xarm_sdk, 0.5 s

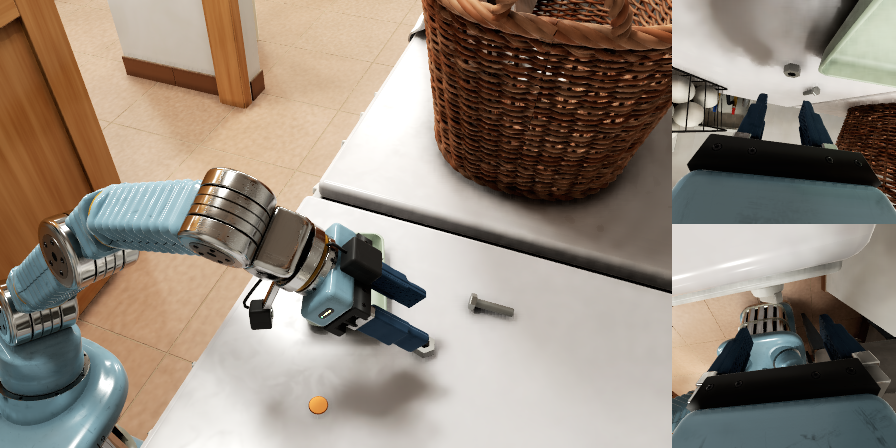R 425 -203 863, 0 0 -100, 0 -100 0, 94. L 717 208 988, 74 26 -62, -32 95 1, 46. Camera 786 -151 1489, -28 65 -71, 92 38 -1
right.set_servo_cartesian([424.9, -203.0, 863.4, -180.0, 0.0, 0.0])
right.set_gripper_position(850)
left.set_servo_cartesian([716.5, 207.6, 987.6, 179.4, 51.7, -161.7])
left.set_gripper_position(413)

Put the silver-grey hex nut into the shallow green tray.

right.set_servo_cartesian([424.9, -202.7, 863.4, -180.0, -0.1, 0.0])
left.set_servo_cartesian([736.4, 220.3, 941.3, 179.9, 49.5, -161.9])
